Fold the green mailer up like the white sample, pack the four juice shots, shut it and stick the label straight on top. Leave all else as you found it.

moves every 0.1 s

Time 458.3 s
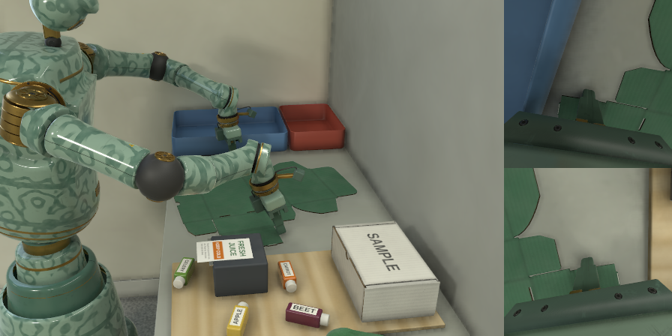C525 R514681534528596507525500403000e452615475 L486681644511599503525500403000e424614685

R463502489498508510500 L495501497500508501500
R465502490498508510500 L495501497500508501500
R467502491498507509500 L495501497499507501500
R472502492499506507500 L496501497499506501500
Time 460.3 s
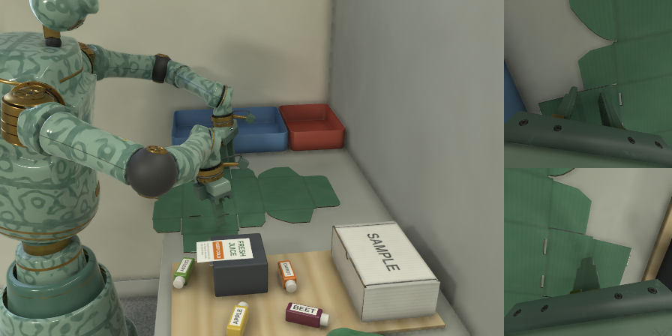C525 R475677539516599498554489416003e451610469 L482677625511599492460497408040e426615682

R450498528493460495540 L495498452497539496500
R450498529493460496540 L495498452497540496500
R450498528492460496534 L494499452497540497500
R451498528492461495500 L494499453497540497500
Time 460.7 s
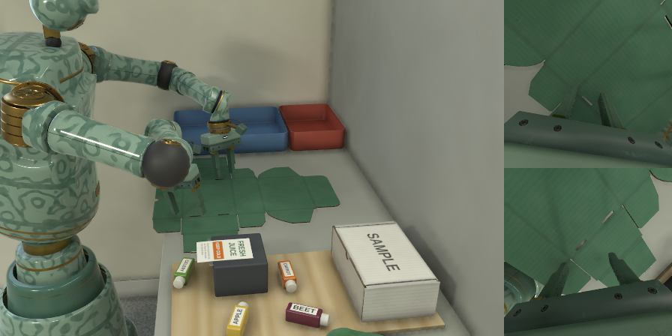C525 R454675551524597498590477462074e456610480 L479676605508598483416497446040e432619674

R452498528493462496500 L494499454496539496500
R458498525494467497500 L494504459496535497500
R467499519495474497500 L495510466497529497500
R481500510498485498500 L497516480499517498500
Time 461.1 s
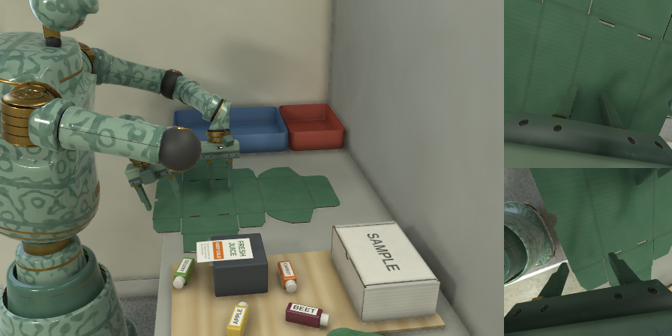C525 R439674561530596502595470506074e460610497 L477678589502597476400500490040e437624664

R493501504 L499517492
R499501500500500501500 L499512499
R500501500 L499506500
hold
